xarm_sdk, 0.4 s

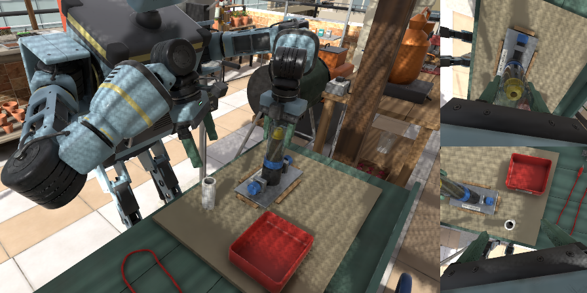R 430 -120 212, 30 14 -94, 43 -90 1, 110. L 496 100 170, 0 0 -100, 100 6 0, 53. Base. Camera 806 -527 566, -53 65 -53, 76 65 4
right.set_servo_cartesian([430.4, -120.1, 211.5, 179.6, -19.3, 25.7])
right.set_gripper_position(850)
left.set_servo_cartesian([495.7, 99.8, 169.6, -179.9, -0.1, 93.7])
left.set_gripper_position(413)
base.move(0.0, 0.0, 0.0)

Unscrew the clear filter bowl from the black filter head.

right.set_servo_cartesian([429.8, -120.6, 211.6, 179.6, -19.3, 25.7])
left.set_servo_cartesian([495.9, 98.9, 171.6, -179.9, -0.1, 96.2])
left.set_gripper_position(336)
